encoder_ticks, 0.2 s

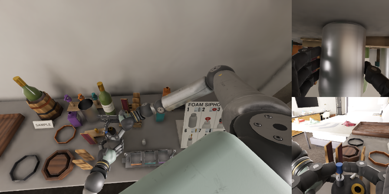R joints 65 48 -116 101 14 33 143, 442 1 200, 2 99 -14, 100 -2 3, 7, tips 0 -15 129, 23 90 139, 0 10 130, -23 88 141. L joints 0 32 -61 105 19 -17 -71, 448 -18 66, 73 -56 -40, 61 79 1, 67, tips 0 45 145, 23 -38 146, 0 -39 146, -23 -37 146. Torso joints 838. Base. Head -30 50. Camera 120 -39 780, 56 -32 -77, -50 -87 0
2783,2595,731,3193,2213,2421,3672,7,0,-15,129,23,90,139,0,10,130,-23,88,141,2046,2407,1353,3241,2264,1858,1244,67,0,45,145,23,-38,146,0,-39,146,-23,-37,146,838,0,0,2048,1706,2617

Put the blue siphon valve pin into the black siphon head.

2763,2591,739,3175,2231,2444,3675,0,0,-12,128,23,91,139,0,5,128,-23,91,138,2045,2407,1353,3239,2264,1860,1243,52,0,14,140,23,-21,143,0,-22,144,-23,-22,144,838,0,0,2048,1707,2617
